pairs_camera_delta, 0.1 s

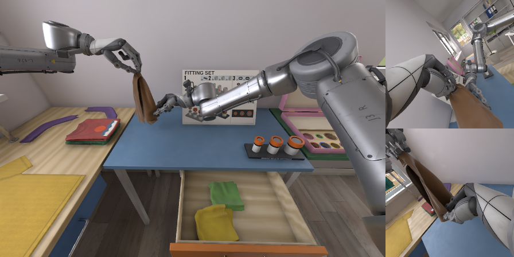R -161 -72 624, -78 63 -4, -45 -51 73, 0, tips 17 42 136, 27 55 136, 7 55 136, -11 47 60. L -214 -220 533, 57 58 59, -81 54 25, 0, tips 18 -45 133, 26 -60 135, 7 -59 134, -11 -47 60. Base. Head 0 38. Camera 1256, 0 -78 -62

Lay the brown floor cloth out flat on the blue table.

R: position x=+0 y=+0 z=+0 grip=+1 thumb thumb_x=+2 thumb_y=+16 thumb_z=-6 index index_x=-2 index_y=-7 index_z=-3 middle middle_x=+0 middle_y=-7 middle_z=-4 ring ring_x=+0 ring_y=-1 ring_z=+0 | L: position x=+0 y=+0 z=+0 rotation rx=-0.1 ry=+0.1 rz=+0.7 thumb thumb_x=+0 thumb_y=-8 thumb_z=-3 index index_x=-1 index_y=+5 index_z=-2 middle middle_x=+0 middle_y=+3 middle_z=-1 ring ring_x=+0 ring_y=+0 ring_z=+0 | base forward=+0 left=+0 turn_left=+0.0
